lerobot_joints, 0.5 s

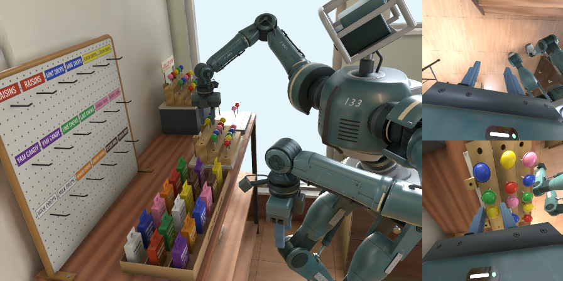R joints -6 129 -15 106 -55 62 -51, 362 -476 139, 1 -2 -100, -82 57 -2, 33. L joints 89 51 -80 108 -88 99 11, 436 217 124, 0 0 -100, -72 -69 0, 53. Torso joints 313. Base. Camera 775 756 686, -29 -85 -44, -93 36 -9
{"right_j1.pos": -5.7, "right_j2.pos": 128.9, "right_j3.pos": -15.5, "right_j4.pos": 106.1, "right_j5.pos": -55.5, "right_j6.pos": 61.8, "right_j7.pos": -51.4, "right_grip.pos": 30, "left_j1.pos": 88.9, "left_j2.pos": 50.8, "left_j3.pos": -80.4, "left_j4.pos": 108.5, "left_j5.pos": -87.8, "left_j6.pos": 98.7, "left_j7.pos": 11.5, "left_grip.pos": 48, "t1.pos": 312.8, "forward.pos": 0.0, "left.pos": 0.0, "turn_left.pos": 0.0}

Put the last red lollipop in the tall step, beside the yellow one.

{"right_j1.pos": -1.9, "right_j2.pos": 130.0, "right_j3.pos": -15.5, "right_j4.pos": 104.8, "right_j5.pos": -53.4, "right_j6.pos": 66.1, "right_j7.pos": -53.2, "right_grip.pos": 30, "left_j1.pos": 88.9, "left_j2.pos": 50.7, "left_j3.pos": -80.4, "left_j4.pos": 108.5, "left_j5.pos": -87.8, "left_j6.pos": 98.7, "left_j7.pos": 11.5, "left_grip.pos": 48, "t1.pos": 312.8, "forward.pos": 0.0, "left.pos": -0.1, "turn_left.pos": 0.0}
